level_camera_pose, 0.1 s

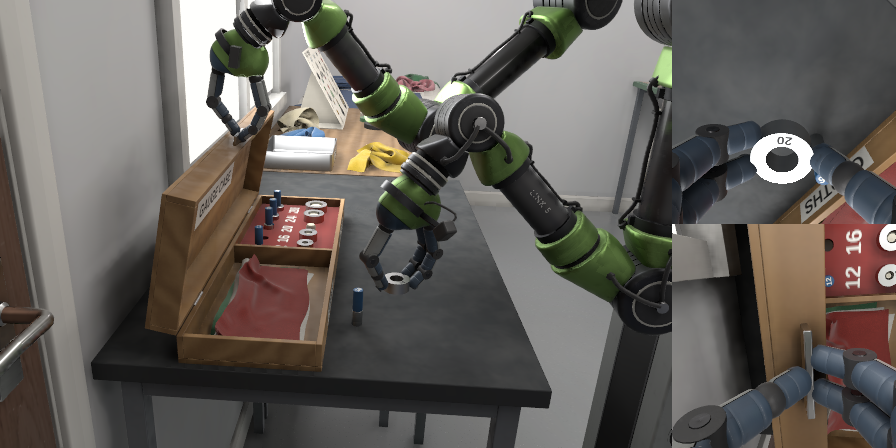R -165 210 951, -16 99 1, 99 16 -5, 0, tips 0 7 140, 12 24 146, -12 23 146. L 97 373 752, -6 99 12, -89 0 -45, 29, tips 0 24 145, 12 -22 146, -12 -23 147. Base. Camera 464, 1 36 93, 100 -3 0
R459553488484599501599516495000t500500500i500500500m500500500 L524593438494599512411500455029t500500500i500500500m500500500 B500500500

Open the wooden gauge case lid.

R456553488488599501599512495000t500505497i500491498m500490498 L524593438494599512411500455014t500485495i500513496m500512496
